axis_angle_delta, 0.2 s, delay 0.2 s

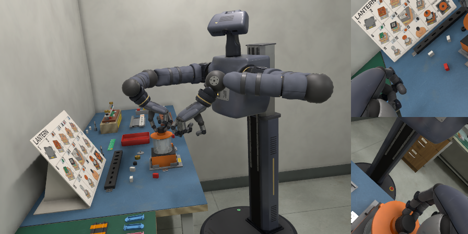R 463 33 162, 0 0 -100, -98 18 0, 23, tips 15 30 123, 24 68 125, 6 67 125, -10 40 63, -21 39 57. L 449 291 191, 0 0 -100, -91 42 0, 30, tips 16 -16 107, 16 -78 107, 6 -44 74, -10 -41 66, -21 -39 60. Base. Camera 904 1241 555, -38 -89 -26, -91 41 -9

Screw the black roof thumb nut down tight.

right position: -0.1 -0.1 -0.1; rotation: 0.00 -0.01 -1.00 35.4; gripper: 0.7; thumb: 0.2 1.4 -0.4; index: -0.1 -0.8 -0.2; middle: 0.0 -0.7 -0.2; ring: 0.0 0.0 -0.5; little: 0.1 0.1 -0.3
left position: 0.0 0.0 0.0; gripper: 2.9; thumb: 0.0 0.1 0.0; index: 0.0 0.0 0.0; middle: 0.0 0.0 -0.1; ring: 0.0 0.0 -0.1; little: 0.0 0.0 0.0
base: 0.0 0.0 0.0
